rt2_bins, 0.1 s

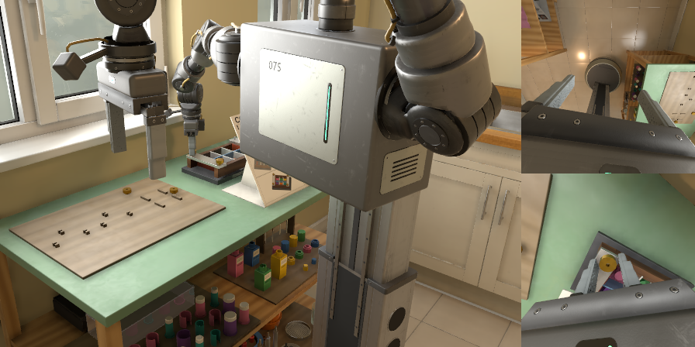R -131 -824 83, 0 0 -100, -57 -82 0, 35. L 456 34 452, 0 0 -100, 0 -100 0, 110. Base. Camera 716 634 693, -58 -72 -38, -79 62 2

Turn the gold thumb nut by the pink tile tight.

0 128 128 129 128 128 165 208 128 128 128 128 128 128 0 128 128 128
